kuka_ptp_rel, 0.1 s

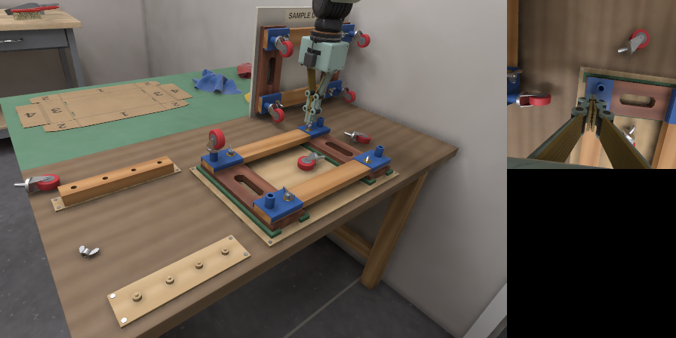R joints 20 64 60 0 57 -110, 986 -354 892, 0 1 -100, -100 1 0, 0. Torso joints 180. Base. Camera 357 417 1297, 64 -55 -54, -62 -79 7

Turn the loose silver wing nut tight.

PTP_REL {A1 0.23, A2 -0.83, A3 2.06, A4 0.02, A5 -1.23, A6 -0.25}
GRIP(0.1)
